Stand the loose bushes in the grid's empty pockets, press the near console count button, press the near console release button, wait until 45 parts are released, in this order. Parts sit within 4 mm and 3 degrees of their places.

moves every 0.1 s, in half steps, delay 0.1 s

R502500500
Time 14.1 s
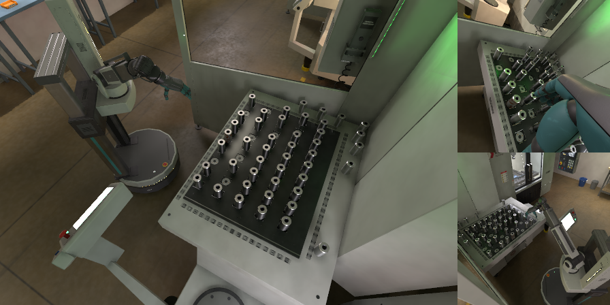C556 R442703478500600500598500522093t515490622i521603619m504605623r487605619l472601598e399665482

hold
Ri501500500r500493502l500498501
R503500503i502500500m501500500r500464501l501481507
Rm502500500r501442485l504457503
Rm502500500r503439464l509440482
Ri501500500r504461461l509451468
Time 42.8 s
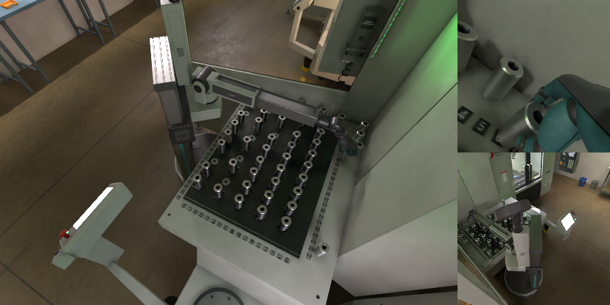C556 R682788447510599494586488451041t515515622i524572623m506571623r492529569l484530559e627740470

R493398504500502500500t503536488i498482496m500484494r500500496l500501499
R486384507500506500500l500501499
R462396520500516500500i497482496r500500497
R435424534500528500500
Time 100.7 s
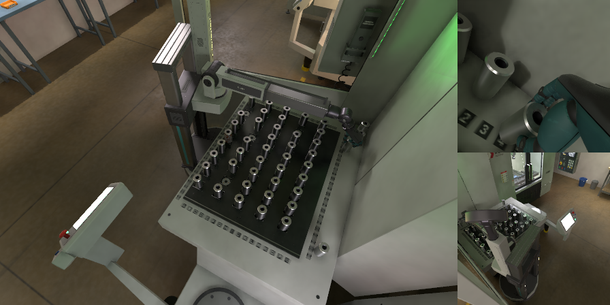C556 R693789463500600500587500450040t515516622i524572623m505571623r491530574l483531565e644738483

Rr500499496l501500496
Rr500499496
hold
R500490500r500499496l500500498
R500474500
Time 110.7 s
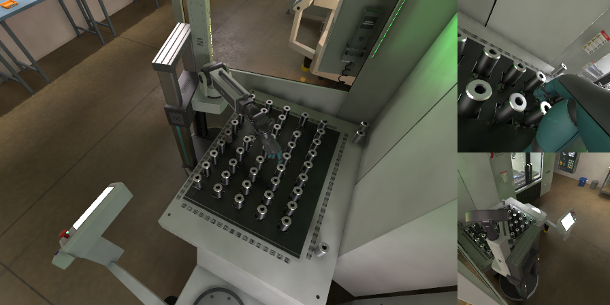C556 R569768429504600493561492421093t515491622i523603619m506605623r491531579l482532570e534723474

R607502535497490495500
R607502535497490497500
R609500536497492497500
R607500535497492495500
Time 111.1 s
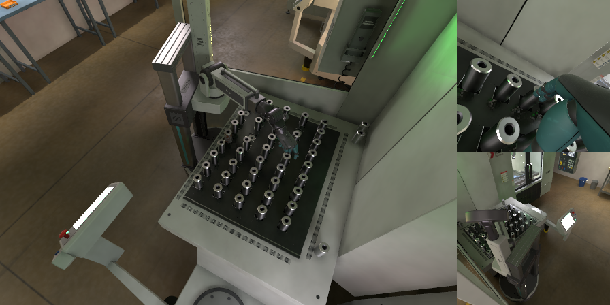C556 R591768437507599492566489425093t515491622i523603619m506605623r491531579l482532570e551723478

R607500535497490495500
R605500535499490496500
R607500535499492498500
R605500535497492497500
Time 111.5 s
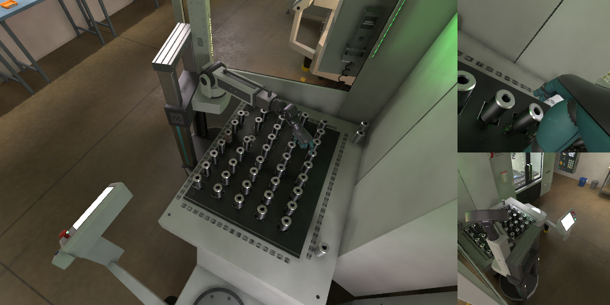C556 R614768445509599490570486430093t515491622i523603619m506605623r491531579l482532570e568724483

R606500537497490495500
R606500537497490495500
R606502537499490496500
R606502537499490496500
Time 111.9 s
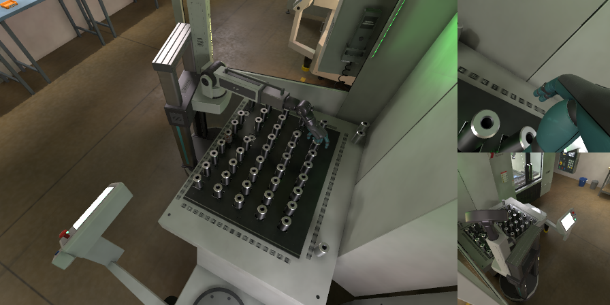C556 R636768453512599489574484435093t515491622i523603619m506605623r491531579l482532570e586725488

R605500535497492495500
R605500535497492495500
R604500537499492496500
R603500534497490495500
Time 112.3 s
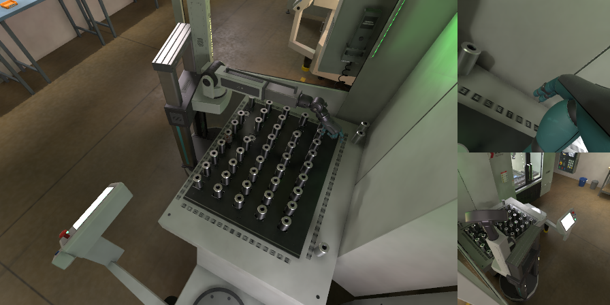C556 R659768462515598488577481440093t515491622i523603619m506605623r491531579l482532570e605725492

R604500537497490495500
R604500537499492496500
R605500535499492496500
R604500537497490495500
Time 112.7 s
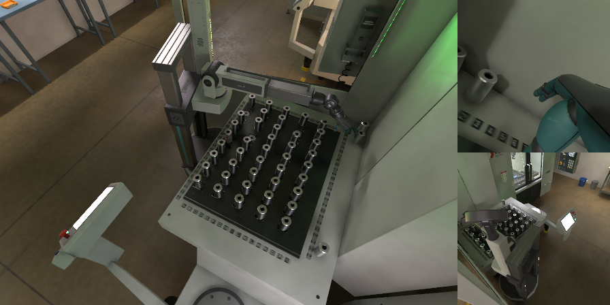C556 R681768470518598488581478445093t515491622i523603619m506605623r491531579l482532570e624726497

R599502535497492495500
R591506532499492496500
R574512526499494498500
R554520517499496498500
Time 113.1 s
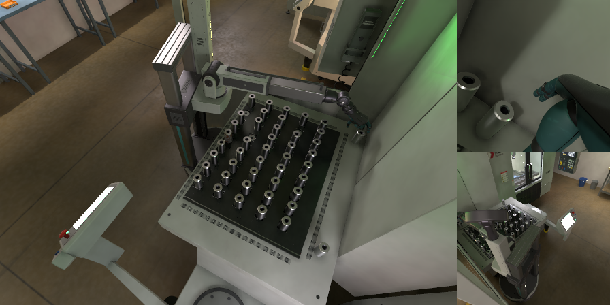C556 R702769478521597487583476450093t515491622i523603619m506605623r491531579l482532570e643727502

R531518509
R512508503500498498500
hold
R499500498
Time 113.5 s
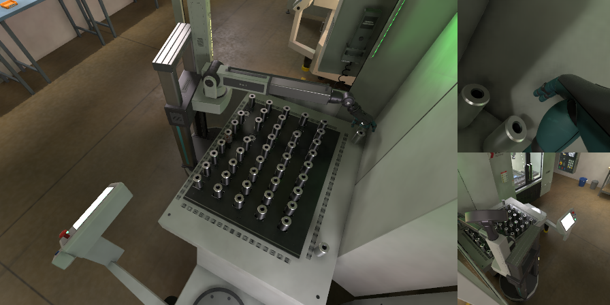C556 R710772481522597487584475452093t515491622i523603619m506605623r491531579l482532570e650731504

hold
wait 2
R499500498
hold
hold
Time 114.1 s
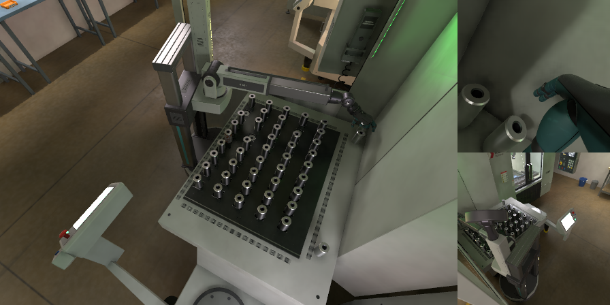C556 R710772481522597487584474453093t515491622i523603619m506605623r491531579l482532570e649731503

hold
R498516500
R498536501
R498552501
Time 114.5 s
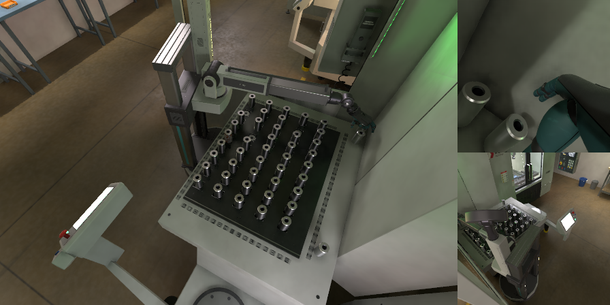C556 R710774481522597487584474453093t515491622i523603619m506605623r491531579l482532570e649732503

R498558501
R500552500
R500544500t500502500i500499501m500499500
R500530498t500504500i500496501m500496500
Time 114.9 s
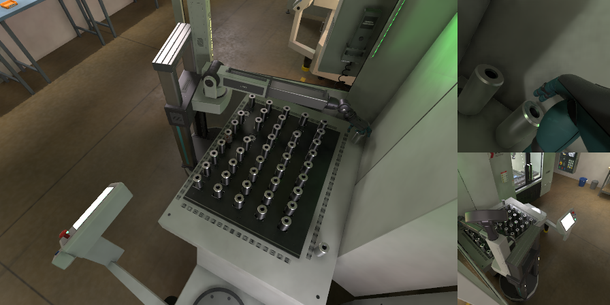C556 R709786481522597487584474453093t515491622i523603619m506605623r491531579l482532570e649742504

R500520498t500509501r500500498l501500500
Rt500501500i501500500m500499500r500500499
R498502500t500501500i500502499m500499500
R498500500t500509501i500498501m500495501r500499497l500500499
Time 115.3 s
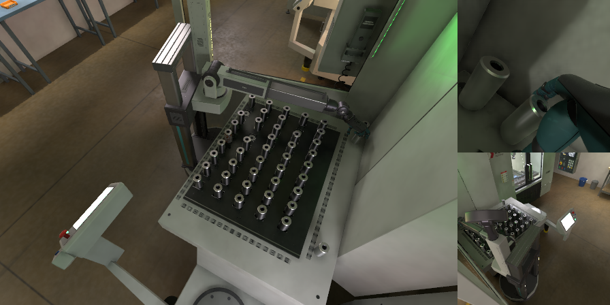C556 R709789481522597487584474453090t515496622i524601620m506602623r491531578l482532570e649746503

Rt501522501i499492502m500489501r500499496l501499497
Rt501533498i499486503m500483500r500499496l502499496
Rt501528497i499486503m500485499r500499496l502500496
Rt501522494i499482503m500485498r500499496l502500496
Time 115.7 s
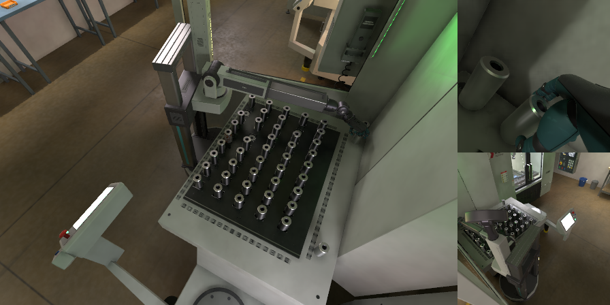C556 R709789481522597487584474453056t516521622i524596621m506588624r491530575l483531566e649746503

Rt501517493i499478502m500483496r500499496l501499496
Rt502518493i499478502r500499496l501499496
R495504503501500502500t502519493i499480501r500499496l500499496
R488504506503500507500t502521493i499484501m500489498r500499496
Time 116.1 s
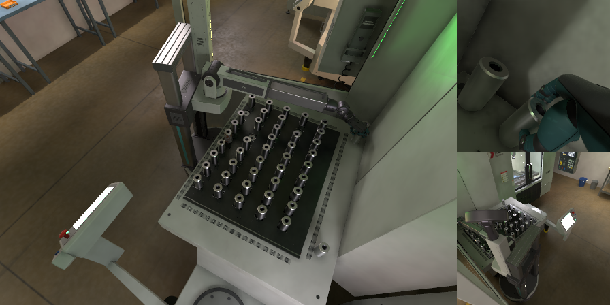C556 R709789481522597487584474453046t516524621i524589623m506581622r492529571l484530561e649745503

R479502511507500512500i498485501m500490499r500499496l500500498
R472502516512500519500t502517495i498490501m500492499r500500496
R467500519513500524500t502512496i498491501m500494499r500500496l501501499
R469500517513500524500t501505498i499495501m500498500r500500496l500501499
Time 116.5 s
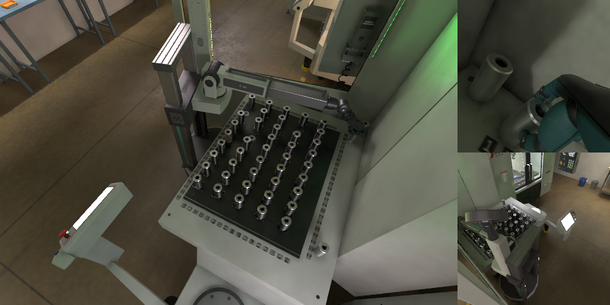C556 R705789484512599493586486451045t515524622i524588623m506581623r492528567l483530558e649742504

R476500513512500519500t501500499i499498500m501500500
R486500507509500512500t500498500i499500500r500500498
R493500503504500507500t500500501i500501500m500499500r500500501
R500500500
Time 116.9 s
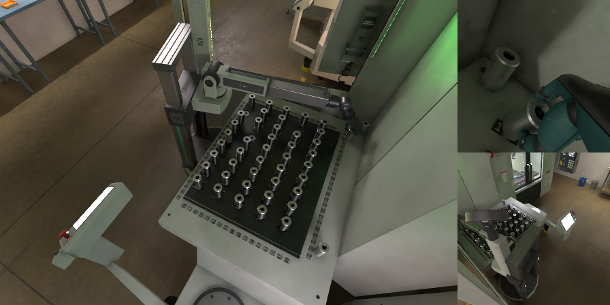C556 R700788486501600500587499451047t516523621i523588623m506583623r492528565l483531557e649738503

Rm499499500
Rt500499500i500501500m500500499
Rm500501500
Rt500497500i500503500m500503500
Rt500491500i500506499m500506500r500500503l500499504
R500500498t500487500i500506499m500505500r500501506l500500505
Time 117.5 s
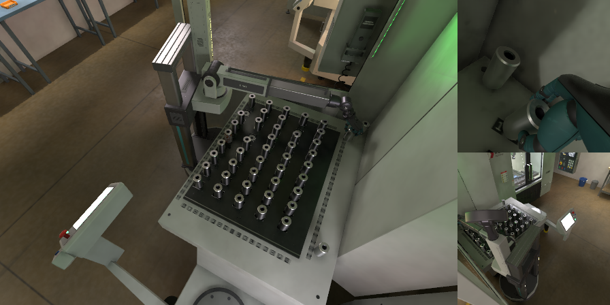C556 R700788486500600500587500451050t516522622i524589623m506584623r492528566l483531557e650737503

Rt499492500i500499500m501499500r499503511l499502513
R503500497t499497500i500493501m501495500
R506502493498500500500t500502500i500490501
R508502492t500502500i500492500m500496500
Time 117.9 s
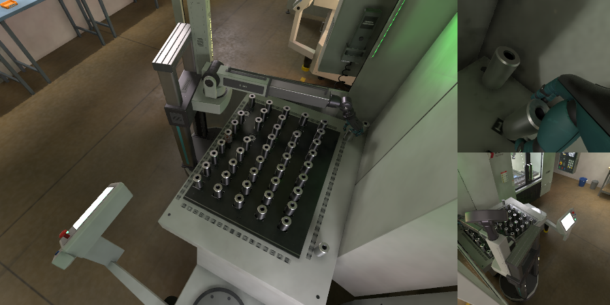C556 R700788486500600500587500451062t515511622i524591622m506586623r491531577l482532568e650737503

R506502493i500494500
R503500497t500503500i500498500m500497500r500500499
R500500498500500498500t500496500i500498500m500499500
Rt500499500i500495500m500497500
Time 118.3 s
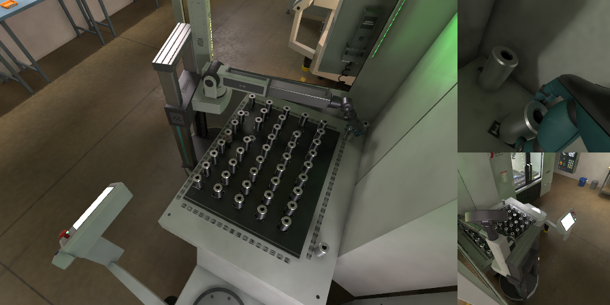C556 R702789485500600499587499451053t515514622i524582623m507582623r491531578l482532570e651738502

Rt500502500i500494500m500495500
Ri500494500
Rt500504500i500495500m500495500
Rt500504500i500496500m500495500
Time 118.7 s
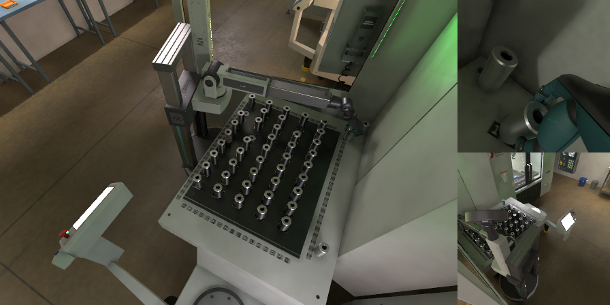C556 R702789485501600499587499451047t515514622i524576623m507577623r491532578l482532570e651738502

Rt500499500i500501500
Ri500501500m500495500
Rt500510498i499494499m500496499r500499498l501500500
R500500500t502524495i499487499m499490497r500499496l501499497
Rt503534489i498482497m499484494l501499496
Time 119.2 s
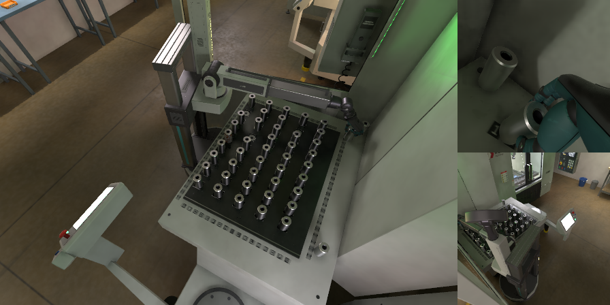C556 R702789485501600499587499451043t515516622i523574623m507573623r491531578l482532570e651738502

Rt503533490m499484494r500499496l502499496
Rt503534489i498481496m500482494r500499496l502500496
Rr500499496l502500496
Rr500499496l501499496
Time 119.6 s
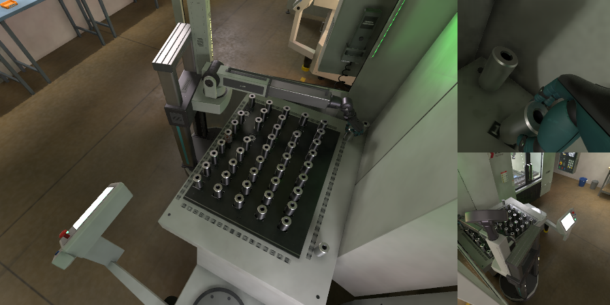C556 R702789485501600499587499451040t515517622i523573623m506572623r491530573l483531564e651738502

Rr500499496l500499496
R500488500r500499496l500499496
R500470500r500499496
R500444500r500500496l500501498
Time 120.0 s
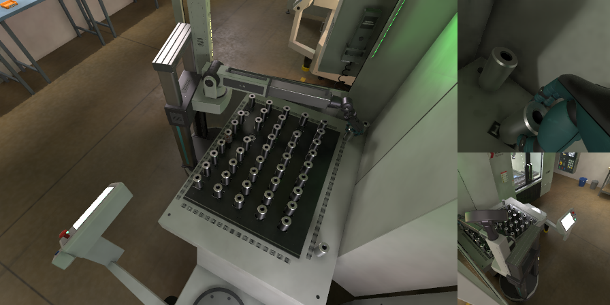C556 R702788485501600499587499451040t515517622i524573623m506572623r491529569l483530559e651738502

R498420500r500500496
R492394500
R483388502r500500496
R455402508500498500500
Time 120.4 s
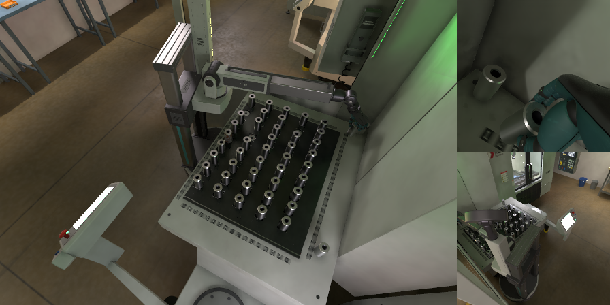C556 R701772485501600499587499451040t515517622i524573623m507572623r492529566l483531557e651726502

R425432513500496502500
R406456517500496500500
R397476519502496500500
R393490520501496502500
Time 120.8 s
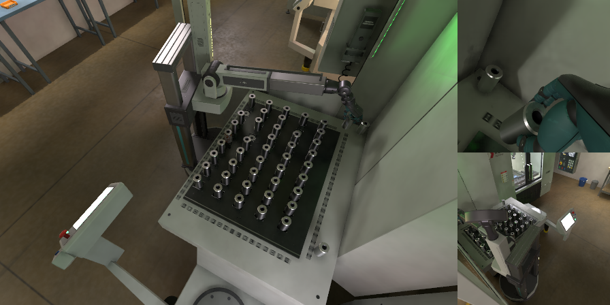C556 R685760488501600499588498453040t515517622i524573623m507572623r492529565l483531556e637713504

R393494518500496502500
R391494518500496500500
R393494518502496500500
R393494518501496502500
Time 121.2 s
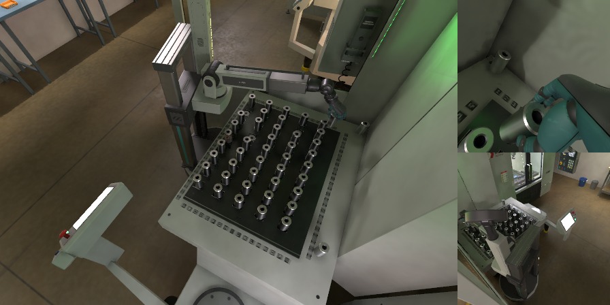C556 R662760492501600499590498455040t515517622i524573623m507572623r492529565l483531556e614713508

R393494520501496502500
R393496520501496502500
R395500519501496502500
R402518516500496502500
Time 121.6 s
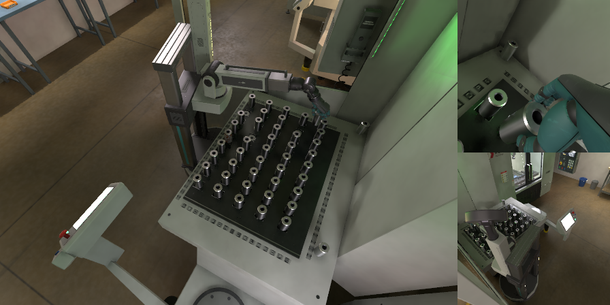C556 R640760496501600500591499458040t515517622i524573623m507572623r492529565l483531556e592714512

R412540514500496502500
R440560511
R470568505
R490560500
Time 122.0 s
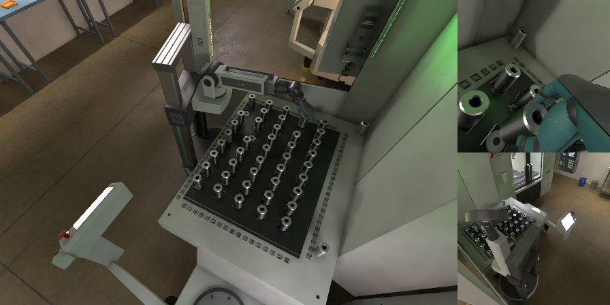C556 R624771498501600499592499460040t515517622i524573623m507572623r492529565l483531556e574721516

R498544500t504535488
R500522500
hold
hold
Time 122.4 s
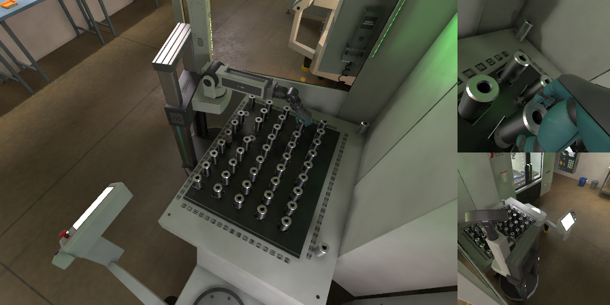C556 R623780498500600499592500460040t515517622i524573623m507572623r492529565l483531556e573730516

hold
R499502498
R497510497
R497514497
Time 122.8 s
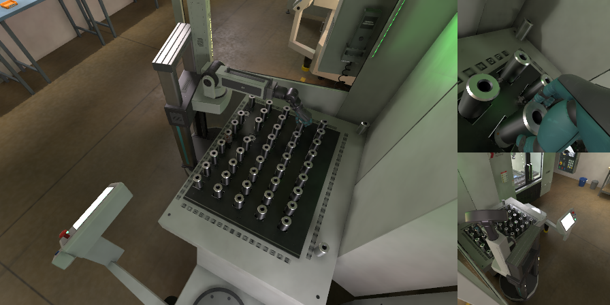C556 R623781498500600499592500460040t515517622i524573623m507572623r492529565l483531556e573731516

R499514498
R500514498
R500512498
R500510500
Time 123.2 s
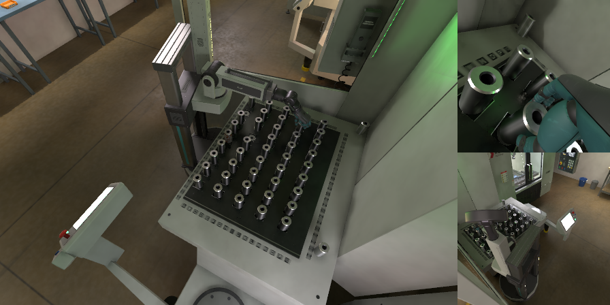C556 R623786498500600499592500460040t515517622i524573623m507572623r492529565l483531556e573734516

R500508500
R500502500
R500504500t503527492i499486497m499488496
R500504500t501509499i500495500m500496499r500500499l501500500
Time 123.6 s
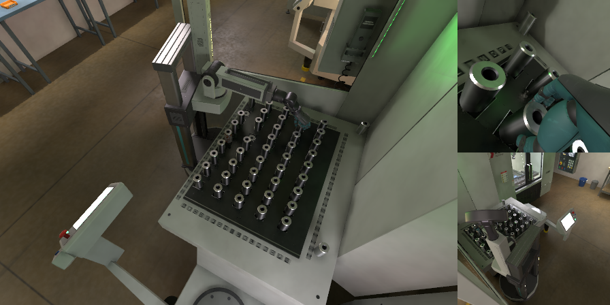C556 R623788498500600499592500460040t515517622i524573623m506572623r492529565l483531556e573737516

Rt500499500i500501500m500501500r500500499l501500500
R500504498r499500500l500500501
Rt500499500i499500500r499500500l500500501
Rt500499500i500501500m500501500r500500499
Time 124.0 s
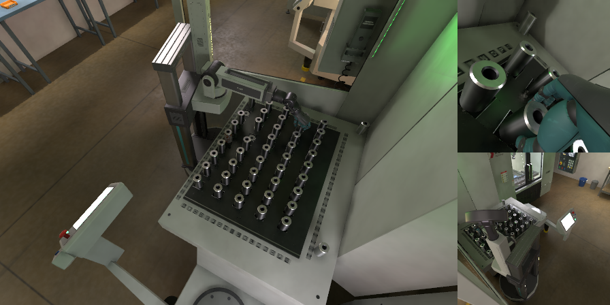C556 R623788498500600499592500460044t515515622i524575623m506574623r491528565l483531556e573737516

Rt500497500i500503500m500503500r500500499
Rt500495500i500506500m500507500r500500503l500500502
Rt500495500i500508500m500510500r500501505l500500508
Rt500496500i500508500m500509500r500501505l500500510
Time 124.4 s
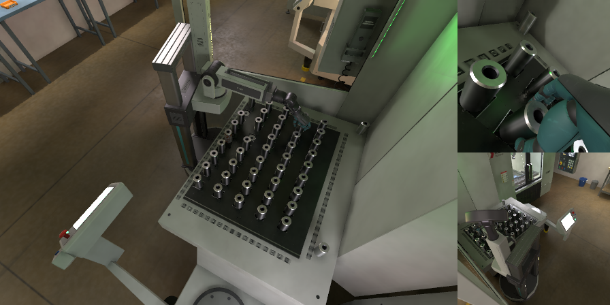C556 R622789498500600499592500460053t515511622i524579623m506579623r492528567l483531557e573737516

Rl500500505
Rr500501503l500500505
Rt500500499r500501503l500500505
R500498500r500501503
R500474500r500501503
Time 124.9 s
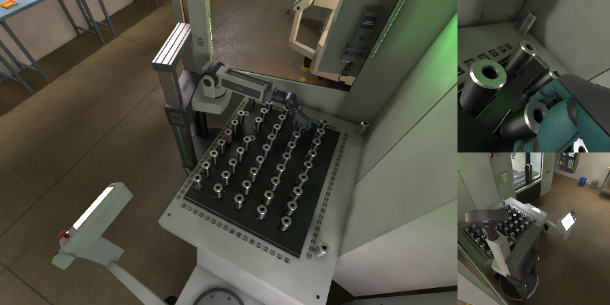C556 R622789498500600499592500460062t515509622i524586623m506586623r492530574l482531566e573737516

R502444499r500501503l500501502
R516422500500500498500
R535416500499498496500t500498501i500503500m500503500
R564436499497498493500t500494501i500506499m500506500l500501502
